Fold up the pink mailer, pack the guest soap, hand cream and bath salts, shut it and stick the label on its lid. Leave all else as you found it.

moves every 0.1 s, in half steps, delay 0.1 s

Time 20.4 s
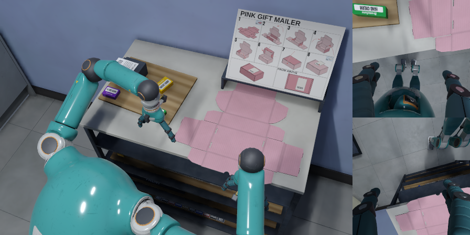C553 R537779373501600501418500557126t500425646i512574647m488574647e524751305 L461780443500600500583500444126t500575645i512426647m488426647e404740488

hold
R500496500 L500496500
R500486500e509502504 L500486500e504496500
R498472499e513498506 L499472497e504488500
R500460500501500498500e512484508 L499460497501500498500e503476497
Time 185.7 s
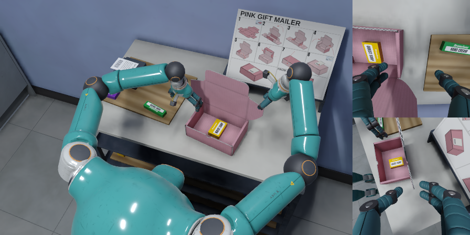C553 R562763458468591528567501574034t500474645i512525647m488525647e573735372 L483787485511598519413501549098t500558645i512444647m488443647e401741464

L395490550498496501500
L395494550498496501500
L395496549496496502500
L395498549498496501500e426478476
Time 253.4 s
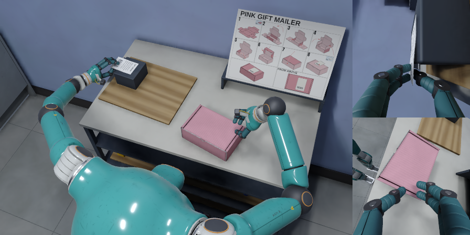C553 R538785447457585531513472595020t500480645i512519646m488518647e574764361 L404795554575509566493600494000t500506645i512493646m488493646e363757448

L496454502
L503444496
L524446480
L546460458500502500500
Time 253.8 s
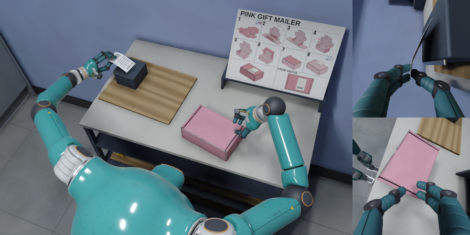C553 R538785447457585531513472595020t500480645i512519646m488518647e574764361 L404784553575509566493600494000t500506645i512493646m488493646e356749445

L568478438500504500500
L581490428500504500500e466472472
L587496423500504500500
L589496422500506500500
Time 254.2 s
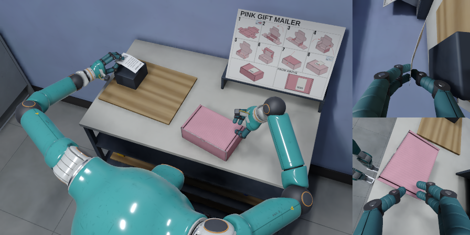C553 R538785447457585531513472595020t500480645i512519646m488518647e574764361 L419780540576509565493600494000t500506645i512493646m488493646e348743439

L588500420
L585498423502504499500
L580498431502506499500
L577496434500506500500
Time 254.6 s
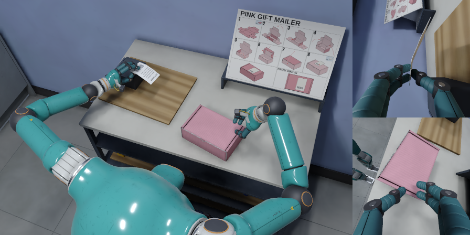C553 R538785447457585531513472595020t500480645i512519646m488518647e574764361 L439780523578509562493600494000t500506645i512493646m488493646e345754433

L578496431500504500500e528656451
L578498427500504500500e554664447
L581498428502502499500
L586502425502504499500
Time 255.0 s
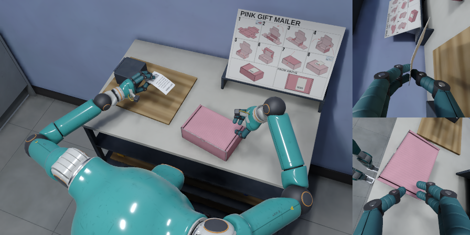C553 R538785447457585531513472595020t500480645i512519646m488518647e574764361 L456779507580509560493600494000t500506645i512493646m488493646e356788422

L588506424500504500500
L590508424500504500500
L588508424500504500500
L587506423500506500500
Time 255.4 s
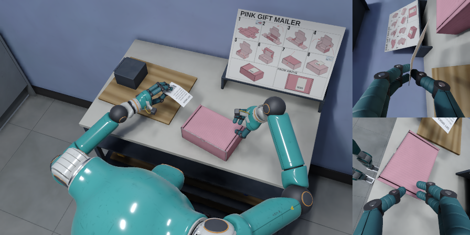C553 R538785447457585531513472595020t500480645i512519646m488518647e574764361 L475781490581509558493600495000t500506645i512493646m488493646e374805415

L587506423
L587508423500504500500
L589506422500504500500
L587506423500504500500
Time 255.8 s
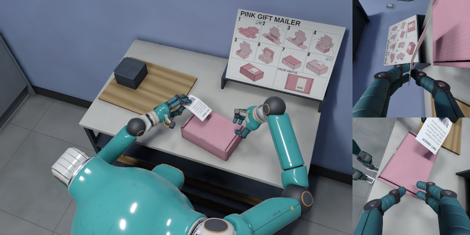C553 R538785447457585531513472595020t500480645i512519646m488518647e574764361 L495783473583509555493600495000t500506645i512493646m488493646e393814405

L567504441500504500500
L531502472
hold
L498502501
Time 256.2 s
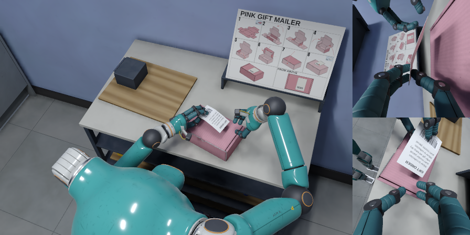C553 R538785447457585531513472595020t500480645i512519646m488518647e574764361 L506783463584509554492600496000t500506645i512493646m488493646e401817400

hold
hold
R479500517 L504506498512500516500
R457502532 L507510497526502532500
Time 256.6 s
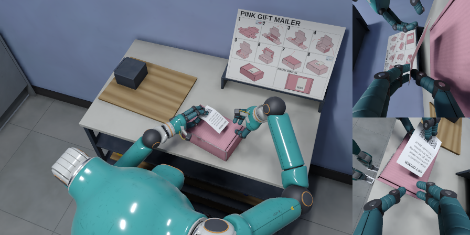C553 R538785447457585531513472595020t500480645i512519646m488518647e573764362 L506784463584510554491600497000t500506645i512493646m488493646e401816401

R457502532 L507510497532502538500
R469504524 L506510495532502540500
R468508522 L506510495532502540500
R462510527 L506512495532500538500
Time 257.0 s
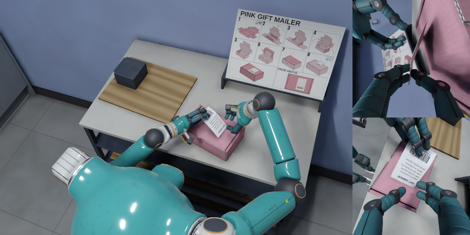C553 R529786454457585530513472595020t500480645i512519646m488518647e568764369 L508786462580520556463591520000t500506645i512493646m488493646e401814410

R468510522 L505514497530500539500
R482510513 L504514498530502539500
R482512513 L504516498530504539500
R477520518 L502520499531502541500
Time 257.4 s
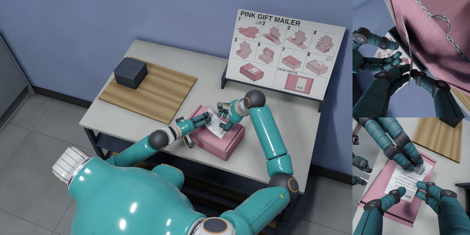C553 R523788458457585530513472595021t500480645i512519646m488518647e565765372 L508789462573529561439569540000t500506645i512493646m488493646e402810417

R477528518 L502522499530502539500
R484534512 L502524499526502536500
R491536504 L500516500516500523500
R496532502 L500506500507500510500
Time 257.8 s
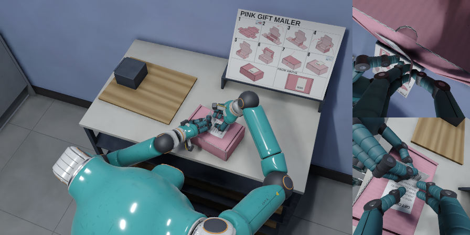C553 R519794461457585530513472595021t500480645i512519646m488518647e561768374 L508794462565535567425540552000t500506645i512493646m488493646e404808422

R500520500 L501502497
hold
R501516502t500496502
hold
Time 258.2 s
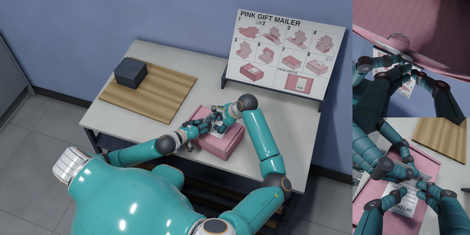C553 R519796461456585531513472595018t500483644i512519646m488518647e561768374 L508795462564535568424537553000t500506645i512494646m488493646e404808422

Rt500495503
Rt500494503
Rt500493504 Lt500493497i500505498m500506498
L500498500t500498499i500502499m500502499
Rt500492504 L500496500t500501500i500499500m500499500
Lt500502500i500498500m500498500
Rt500491504 Lt500503500i500496500m500496500
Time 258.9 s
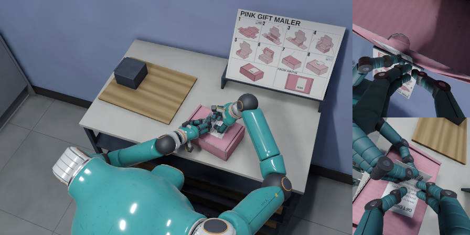C553 R519796461456585530513472595018t500483645i512519646m488518647e561768374 L508795461564535568424537553000t500508645i512493647m488492646e404808422

Lt500504500i500495500m500495500
Rt500490503 Lt500513500i500488500m500488500
Rt500490503 L496496506t500515499i500489500
L490492511t500514499
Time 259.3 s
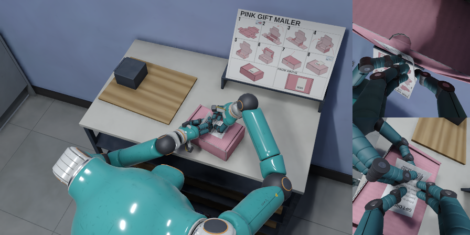C553 R519796461456585531513472595018t500482645i512519646m488518647e561768374 L508795461565536567424537553019t500519645i512483647m488483646e404808423

Rt500489503 L485488514t500510499
L481486516
Rt500488503 L477484518
Rt500488503 L476480520t500503501
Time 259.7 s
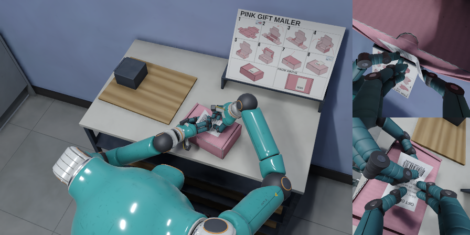C553 R518796462456584531513472595018t500483645i512519646m488518647e561768374 L506793463565536567424538553030t500526644i512479647m488479646e401807424

Rt500487503 L473476522t500501501
Rt500487504 L472472520
Rt500486504 L468466517t500498500
Rt500485504 L465462515t500497500
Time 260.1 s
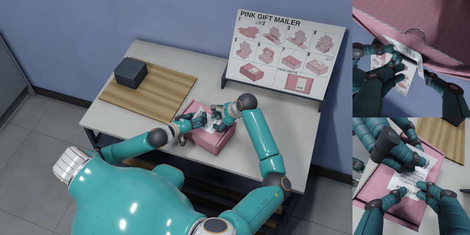C553 R518795462456584531513471595018t500483645i512519646m488518647e561768374 L500789466565536567424538553030t500527646i512479647m488479646e397805427

L462462514t500497500
Rt500487503 L466472508t500496500
Rt500488503 L482486504t500497500
Lt500497500
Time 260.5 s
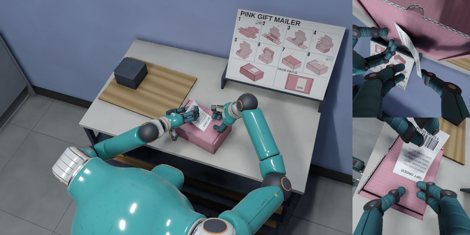C553 R518796462456584531513472595021t500480646i512519646m488518647e561768374 L494783468565535568424537553027t500523646i512479647m488479646e393802429

hold
Rt500489502
L501500502
hold
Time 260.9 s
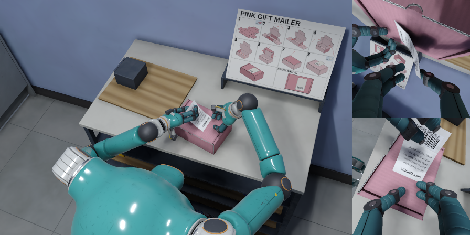C553 R518796462456584531513472595021t500480645i512519646m488518647e561768374 L494783468565535568424537553025t500521646i512479647m488479646e393802429

Rt500490503 L502498504
hold
Lt500501500
Rt500491503
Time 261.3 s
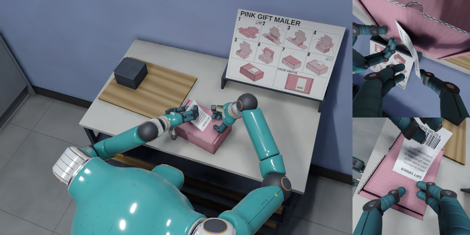C553 R518796462456584531513472595021t500480645i512519646m488518647e561768374 L494783469565535568424537553025t500521646i512479647m488479646e393802429

hold
Rt500491503
R502506499t500484502i500507500m500507500 Lt500500499
R501484502t500483502
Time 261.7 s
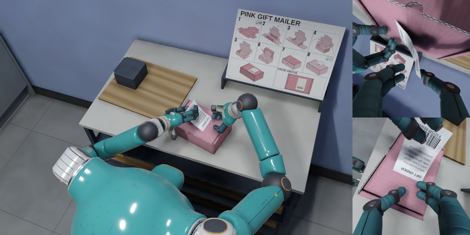C553 R518796462456585531513472595023t500479645i512520647m488519647e561768374 L494783469565535568424537553026t500522646i512479647m488479646e393802429

R491466513500502504500t500483502i500505500 L501500502
R473462535503508516500t500495500
R461476552502510523500t500506499
R459490558501510526500t500509499
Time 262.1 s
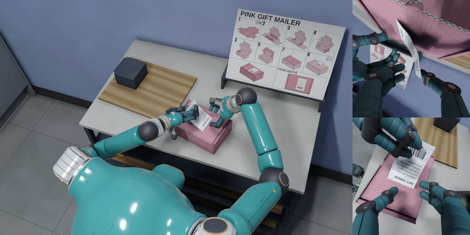C553 R513789468450580533520473594042t500466647i512525647m488525647e557766379 L494782469565535568424537553026t500522645i512479647m488479646e393802430

R458498551501508521500t500508499 Lt500501501
R461510539
R467516525
R480518514
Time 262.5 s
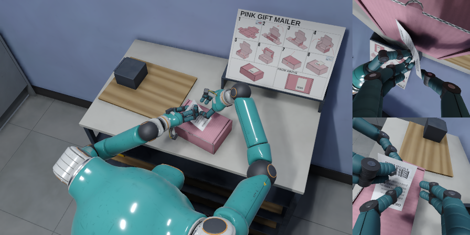C553 R505790477443574535525475594034t500473646i512525647m488525647e549765385 L494782469565535568424537553027t500523646i512479647m488479646e393802430

R490520507 Lt500499500
R494520505
R493520503
R493518503
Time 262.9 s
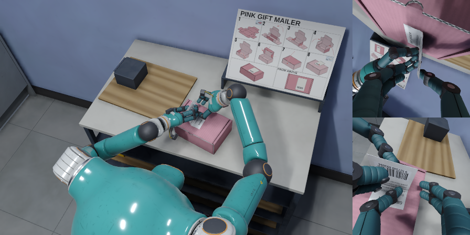C553 R503794479443574535526475593034t500474646i512525647m488525647e547767386 L494782469565535568424537553026t500522646i512479647m488479646e393802430

R494518505
R497520504
R498522501
hold
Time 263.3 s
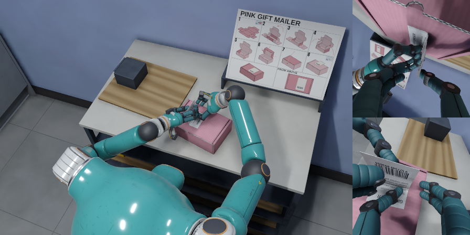C553 R502796479443574535526475593032t500475645i512525647m488525647e546767386 L494783468565535568424537553026t500523646i512479647m488479646e393802429

Rt500498501
Lt500499499
Rt500496502
hold
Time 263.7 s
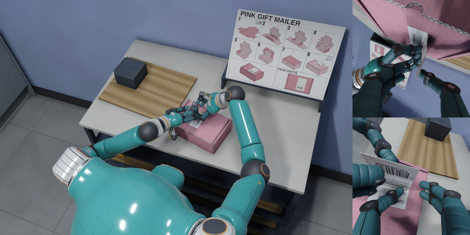C553 R501796479442574535525476594031t500476644i512525647m488525647e546767386 L494783468564535568424537553026t500523645i512479647m488479646e393802429

hold
Rt500495502 L497498504500516500500
Rt500494502 L495500503500530500500
L493500503500536500500t500499500
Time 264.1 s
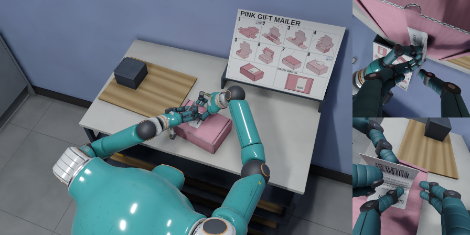C553 R502796479442574535526476594032t500476645i512525647m488525647e546767386 L494783468571535560430537561026t500523645i512479647m488479646e387799432

L493498503500538500500t500498500
Rt500493503 L493498503500538500500
L495496504500536500500
L495496504500536500500
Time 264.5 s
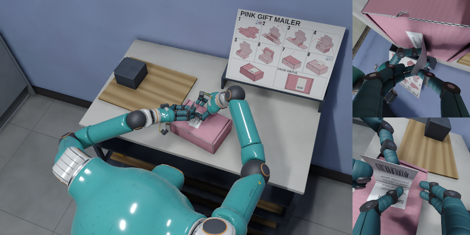C553 R502796479443574535526476594032t500475645i512525647m488525647e546767386 L493783468585536538450537578026t500523646i512479647m488479646e373786438

Rt500493502 L495494504502534499500
Rt500492502 L495494504501530497500e467424529
L495492504499526498500
L495494504500516500500
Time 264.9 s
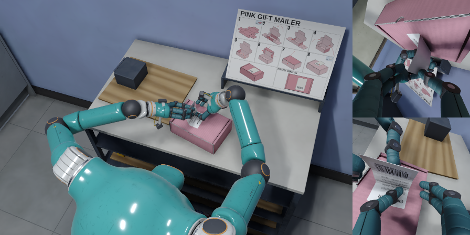C553 R502796479442574535526476594033t500475645i512525647m488525647e546767386 L492782468592536518469537587027t500524646i512479647m488479646e365769445

Rt500492502
Lt500496499
Rt500492502 L501498502t500496498
R500518500t500491502 Lt500495498
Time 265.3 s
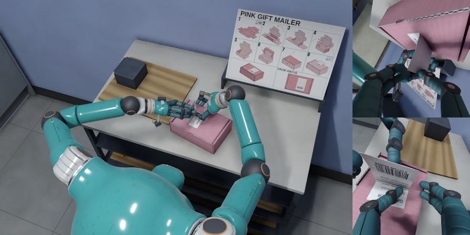C553 R502796479443574535526476593033t500475645i512525647m488525647e546767386 L492782468592536516471537588027t500524646i512479647m488479646e365766446

R502510499
R504500498
R506492495
R509486491t500494502 Lt500499500
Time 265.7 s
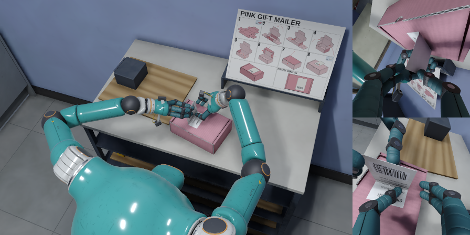C553 R502795479443575535526476594039t500468647i512525647m488525647e547767386 L492781469592535516471537588023t500520644i512479647m488479646e365766446

R524486482t500501500 Lt500502501
R542492471t500506499
R548502466t500507498e540508468
R545508469 Lt500501500
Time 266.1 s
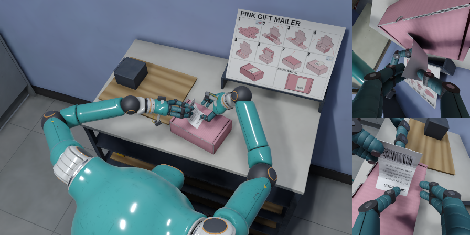C553 R510793473444574536526475593036t500471646i512525647m488525647e553768381 L492781469592535516471536588025t500521645i512479647m488479646e364766446

R533522477
R518532487
R508522494 L500498500
L502496499
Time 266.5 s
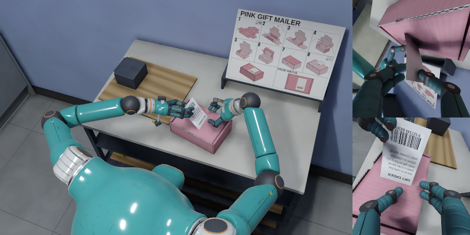C553 R514796470443574536526475593032t500475645i512525647m488525647e556771377 L491781468592535516471537588025t500522645i512479647m488479646e365766446

L504494498
Rt500498501 L504492500
Rt500497501 L504490500
L504490498
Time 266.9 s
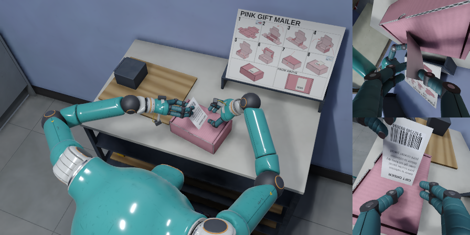C553 R514796470443574535526475593032t500476645i512525647m488525647e556771377 L492779468592536516471537588025t500522645i512479647m488479646e365766446

L505488497
Rt500496501 L506488499
L506488499
Rt500496502 L507486497
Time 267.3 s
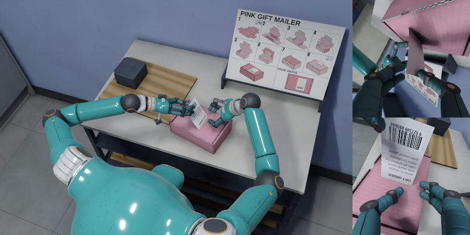C553 R514796470443574535526475593032t500475645i512525647m488525647e556771377 L493776467592536516471537588025t500522645i512479647m488479646e366765447

Rt500495502 L509486496
L513486494
R504514500499500498500 L514484491
L514484491
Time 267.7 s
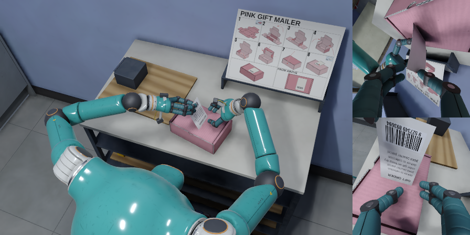C553 R514796470442574535526476593032t500475645i512525647m488525647e556771377 L495773466592535516471537588025t500522645i512479647m488479646e368766448

Rt500494501 L516488492
L517490490
L517492490
Rt500493502 L515490490
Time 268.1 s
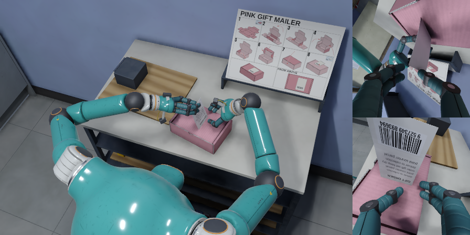C553 R514796470442574535526476593032t500475645i512525647m488525647e556771377 L498770464592535516471537588025t500522645i512479647m488479646e372767450

L512488492
L511486495
Rt500493502 L511486495
L509486496
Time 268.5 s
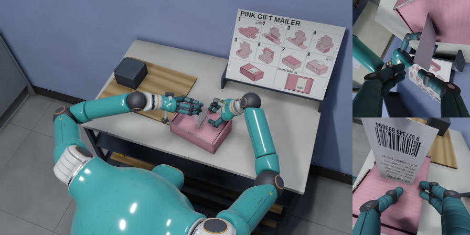C553 R514796470442574535526476593033t500475645i512525647m488525647e556771377 L501768462592535516471537588025t500522645i512479647m488479646e375767451

L505492497
Rt500492502
hold
L501500502
